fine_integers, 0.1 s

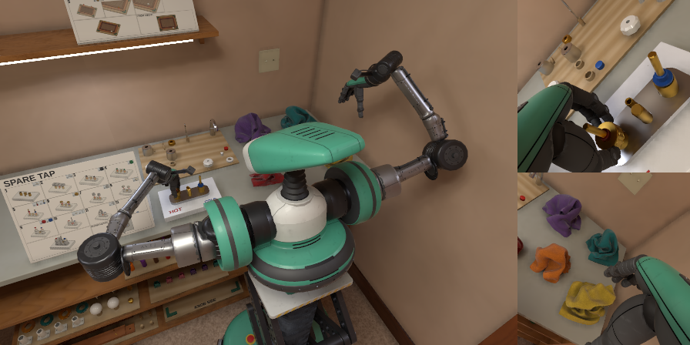R 331 -372 388, 0 0 -100, 100 0 0, 96, tips 15 -12 123, 21 106 124, 4 106 125, -13 107 122, -28 104 102. L 477 292 80, -1 1 -100, -97 25 1, 27, tips 16 -25 124, 24 -68 126, 6 -67 125, -10 -41 57, -22 -41 52. Base. Camera -438 318 920, 69 -29 -66, -39 -92 0
33126,-37150,38753,22208,22210,-27,9600,1496,-1206,12306,2111,10566,12424,395,10633,12532,-1254,10669,12162,-2815,10436,10223,47707,29218,7979,-19220,24845,258,2722,1583,-2530,12431,2416,-6797,12556,616,-6706,12492,-952,-4117,5698,-2166,-4140,5156,0,0,0

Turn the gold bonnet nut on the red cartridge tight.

33092,-37142,38770,22204,22204,-32,9600,1492,-1200,12307,2112,10562,12425,393,10631,12533,-1256,10666,12164,-2816,10434,10224,47721,29282,7947,-13474,28433,178,1223,1769,-5486,11424,2204,-5016,12058,593,-5486,12049,-1006,-4166,5665,-2142,-4163,5108,-15,4,7
